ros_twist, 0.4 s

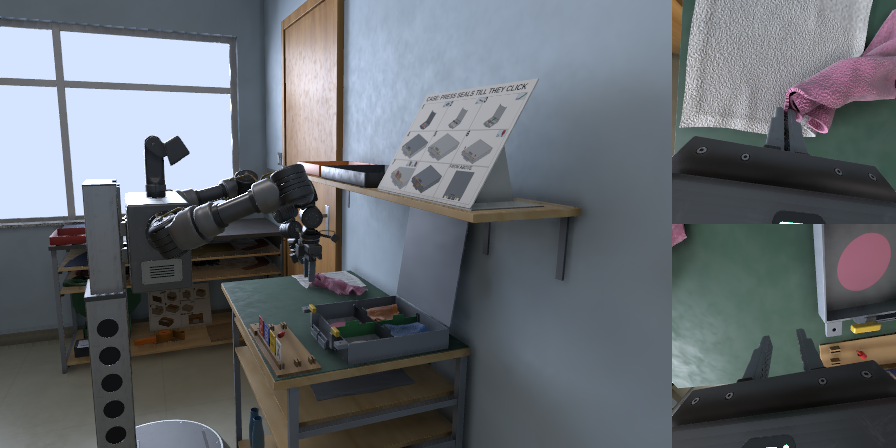R 511 -202 923, 0 7 -100, -2 -100 -7, 35. L 641 130 824, 36 -8 -93, -10 -99 5, 3. Base. Camera -53 -1699 1381, 40 90 -17, 91 -40 1

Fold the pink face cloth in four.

right_twist: {linear: {x: 0.000, y: 0.000, z: 0.000}, angular: {x: 0.00, y: 0.00, z: 0.00}}
right_gripper: {position: 0.036}
left_twist: {linear: {x: -0.039, y: -0.038, z: 0.114}, angular: {x: -0.02, y: -0.14, z: -0.10}}
left_gripper: {position: 0.006}
cmd_vel: {linear: {x: 0.000, y: 0.000}, angular: {z: 0.000}}
